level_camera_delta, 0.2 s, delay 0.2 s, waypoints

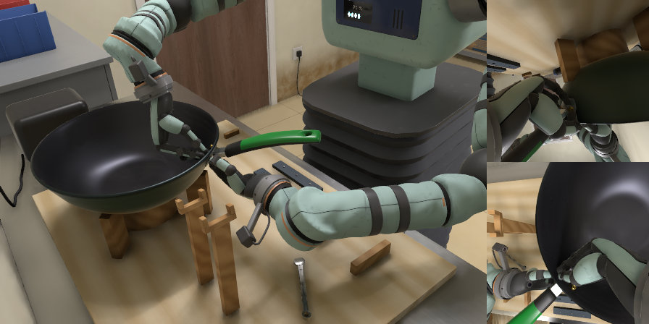R -98 380 601, 83 46 -31, -51 86 -9, 0, tips 12 35 104, 18 40 105, 3 38 104. L -84 391 602, -74 -54 40, 9 -66 -75, 7, tips 14 -24 90, 17 -50 90, 6 -37 56. Base. Camera 1397, -4 56 83, 100 7 0

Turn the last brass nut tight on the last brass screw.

R501500500500500500501t502506498i499497499m500501500 L501498500525511487501t500500500i499499500m500500502 B500500500
